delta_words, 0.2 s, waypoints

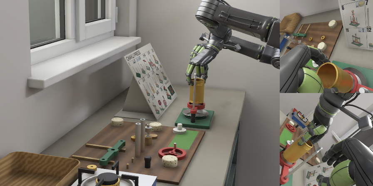R 277 382 1957, -44 80 -40, -36 -57 -74, 30, tips 15 25 124, 21 69 126, 4 69 125, -12 70 122, -28 72 109. L 246 418 1814, 0 100 1, 85 0 53, 51, tips 15 -13 124, 24 -79 125, 6 -79 125, -10 -43 56, -22 -42 51. Base. Camera 588, 1 25 97, 100 -2 0

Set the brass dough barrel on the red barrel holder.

R right 0 open 1t500500500m500500500r500500500l500500500 L left 1 down 3 close 14t502468492i498517497m500517495r500501500l500500500 B500500500
